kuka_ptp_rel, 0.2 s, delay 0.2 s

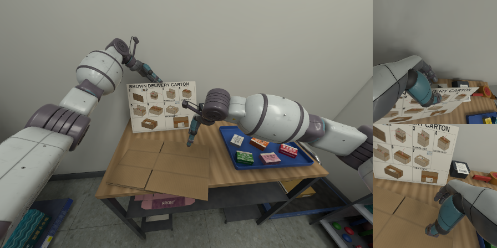R joints 100 46 -74 121 -123 82 -87, 668 -51 109, -13 34 -93, 96 -20 -21, 82, tips 21 7 154, 29 109 155, 6 109 155. L joints 106 19 -37 46 73 -84 50, 1000 120 272, -24 -78 -58, -86 -11 50, 37, tips 21 -29 153, 30 -87 154, 6 -86 154. Torso joints 429. Base. Camera 226 -5 535, 79 -4 -61, -6 -100 0

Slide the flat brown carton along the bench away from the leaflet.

R: PTP_REL {A1 0.00, A2 0.00, A3 0.01, A4 -0.08, A5 0.02, A6 -0.04, A7 -0.07}
R: GRIP(82.6)
L: PTP_REL {A1 -0.90, A2 2.87, A3 -0.10, A4 6.58, A5 1.33, A6 -2.44, A7 2.64}
L: GRIP(44.2)
